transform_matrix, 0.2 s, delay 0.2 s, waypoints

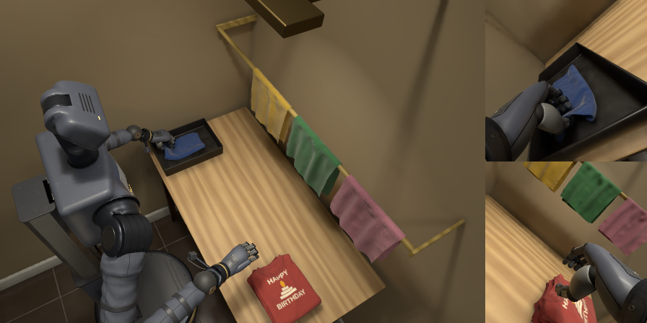R 397 -295 1002, 49 11 -87, 84 19 50, 44, tips 15 17 124, 21 76 125, 4 76 125, -13 76 122, -28 79 110. L 389 419 834, 18 -1 -98, -98 2 -18, 16, tips 15 -31 124, 21 -62 125, 4 -62 125, -12 -62 122, -28 -63 109. Base. Camera 99 -693 2248, 33 49 -81, 86 -50 4
right matrix: -0.223 0.844 0.487 0.397 0.975 0.194 0.111 -0.295 -0.001 0.500 -0.866 1.002; gripper: 0.044; thumb: 0.015 0.017 0.124; index: 0.021 0.076 0.125; middle: 0.004 0.076 0.125; ring: -0.013 0.076 0.122; little: -0.028 0.079 0.110
left matrix: -0.021 -0.984 0.176 0.389 -1.000 0.020 -0.005 0.419 0.002 -0.177 -0.984 0.834; gripper: 0.016; thumb: 0.015 -0.031 0.124; index: 0.021 -0.062 0.125; middle: 0.004 -0.062 0.125; ring: -0.012 -0.062 0.122; little: -0.028 -0.063 0.109
base: 0.000 0.000 0.000

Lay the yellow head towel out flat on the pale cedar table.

right matrix: -0.222 0.852 0.474 0.396 0.975 0.194 0.108 -0.295 0.000 0.486 -0.874 1.002; index: 0.021 0.074 0.125
left matrix: -0.020 -0.986 0.165 0.389 -1.000 0.019 -0.005 0.419 0.001 -0.165 -0.986 0.839; gripper: 0.027; thumb: 0.015 -0.025 0.124; index: 0.021 -0.068 0.125; middle: 0.004 -0.068 0.125; ring: -0.012 -0.069 0.122; little: -0.028 -0.071 0.109
